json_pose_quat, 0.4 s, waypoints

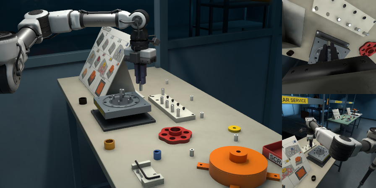R 722 152 122, 0 0 -100, 57 -82 0, 11. Base. Camera 266 -966 490, 36 87 -33, 92 -39 -3
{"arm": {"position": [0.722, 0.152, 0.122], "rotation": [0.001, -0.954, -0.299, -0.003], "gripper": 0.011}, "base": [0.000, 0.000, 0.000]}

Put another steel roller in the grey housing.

{"arm": {"position": [0.690, 0.138, 0.115], "rotation": [0.003, -0.954, -0.299, 0.001], "gripper": 0.007}}
